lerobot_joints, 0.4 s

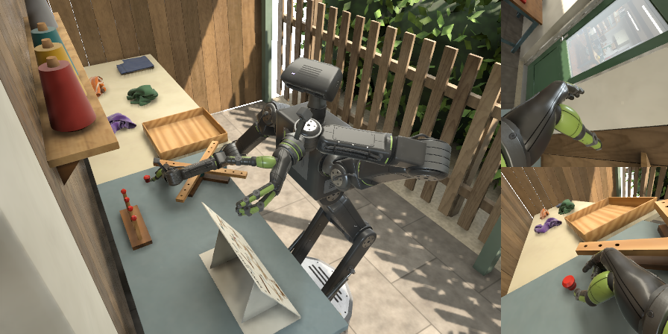R joints 24 31 -14 67 -28 -84 156, 512 -583 38, 59 -54 -60, -68 -74 0, 24, tips 15 20 125, 15 74 125, 6 43 75, -10 40 66, -21 39 60. L joints 5 129 30 118 -112 63 1, 487 334 648, 97 -26 -2, -24 -91 33, 96, tips 15 12 123, 21 -106 124, 4 -106 125, -13 -107 122, -28 -104 102. Torso joints 457. Base. Camera 735 892 1151, -36 -71 -60, -88 47 -2
{"right_j1.pos": 23.8, "right_j2.pos": 31.2, "right_j3.pos": -14.0, "right_j4.pos": 66.8, "right_j5.pos": -27.9, "right_j6.pos": -84.2, "right_j7.pos": 156.2, "right_grip.pos": 25, "right_thumb_x.pos": 15.0, "right_thumb_y.pos": 19.8, "right_thumb_z.pos": 124.5, "right_index_x.pos": 15.4, "right_index_y.pos": 73.8, "right_index_z.pos": 125.2, "right_middle_x.pos": 6.2, "right_middle_y.pos": 43.5, "right_middle_z.pos": 74.7, "right_ring_x.pos": -10.0, "right_ring_y.pos": 40.1, "right_ring_z.pos": 66.3, "right_little_x.pos": -21.4, "right_little_y.pos": 39.3, "right_little_z.pos": 59.8, "left_j1.pos": 4.6, "left_j2.pos": 128.7, "left_j3.pos": 29.7, "left_j4.pos": 117.9, "left_j5.pos": -112.5, "left_j6.pos": 62.9, "left_j7.pos": 0.8, "left_grip.pos": 100, "left_thumb_x.pos": 15.0, "left_thumb_y.pos": 12.0, "left_thumb_z.pos": 123.1, "left_index_x.pos": 21.1, "left_index_y.pos": -105.7, "left_index_z.pos": 124.2, "left_middle_x.pos": 4.0, "left_middle_y.pos": -106.2, "left_middle_z.pos": 125.3, "left_ring_x.pos": -12.6, "left_ring_y.pos": -106.9, "left_ring_z.pos": 121.5, "left_little_x.pos": -28.2, "left_little_y.pos": -104.4, "left_little_z.pos": 102.2, "t1.pos": 457.4, "forward.pos": 0.0, "left.pos": 0.0, "turn_left.pos": 0.0}

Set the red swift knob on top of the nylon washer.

{"right_j1.pos": 28.7, "right_j2.pos": 30.1, "right_j3.pos": -14.8, "right_j4.pos": 57.6, "right_j5.pos": -28.8, "right_j6.pos": -79.2, "right_j7.pos": 157.2, "right_grip.pos": 25, "right_thumb_x.pos": 15.1, "right_thumb_y.pos": 19.7, "right_thumb_z.pos": 124.5, "right_index_x.pos": 14.5, "right_index_y.pos": 73.8, "right_index_z.pos": 125.6, "right_middle_x.pos": 6.1, "right_middle_y.pos": 44.3, "right_middle_z.pos": 74.6, "right_ring_x.pos": -9.4, "right_ring_y.pos": 40.2, "right_ring_z.pos": 66.0, "right_little_x.pos": -21.2, "right_little_y.pos": 39.4, "right_little_z.pos": 59.9, "left_j1.pos": 4.6, "left_j2.pos": 128.7, "left_j3.pos": 29.7, "left_j4.pos": 117.8, "left_j5.pos": -112.5, "left_j6.pos": 62.9, "left_j7.pos": 0.8, "left_grip.pos": 100, "left_thumb_x.pos": 15.0, "left_thumb_y.pos": 11.9, "left_thumb_z.pos": 123.1, "left_index_x.pos": 21.1, "left_index_y.pos": -105.6, "left_index_z.pos": 124.2, "left_middle_x.pos": 4.0, "left_middle_y.pos": -106.2, "left_middle_z.pos": 125.3, "left_ring_x.pos": -12.6, "left_ring_y.pos": -106.9, "left_ring_z.pos": 121.5, "left_little_x.pos": -28.2, "left_little_y.pos": -104.4, "left_little_z.pos": 102.2, "t1.pos": 457.4, "forward.pos": 0.0, "left.pos": 0.0, "turn_left.pos": 0.0}
